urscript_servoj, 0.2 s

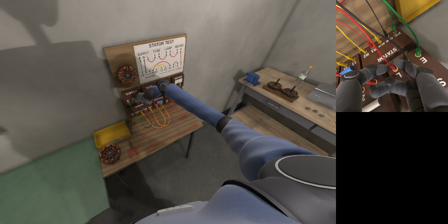R joints 43 30 -43 102 -58 -56 43, 918 -79 283, 68 21 -70, 21 86 47, 0, tips 0 -24 169, 15 15 178, -15 -25 120. Torso joints 933. Base. Head -20 45. Camera 134 -33 930, 66 -23 -72, -34 -94 0
servoj([0.7493, 0.5239, -0.7487, 1.7887, -1.0058, -0.9699, 0.7426])
rq_move(255)
set_thumb([0.000, -0.024, 0.169])
set_index([0.015, 0.015, 0.178])
set_middle([-0.015, -0.025, 0.120])
set_torso([0.933])
set_base([0.000, 0.000, 0.0000])
set_head([-0.3424, 0.7920])

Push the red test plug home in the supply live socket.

servoj([0.7418, 0.5275, -0.7544, 1.7884, -0.9801, -0.9668, 0.7242])
set_thumb([0.000, -0.025, 0.169])
set_base([0.000, 0.000, 0.0001])
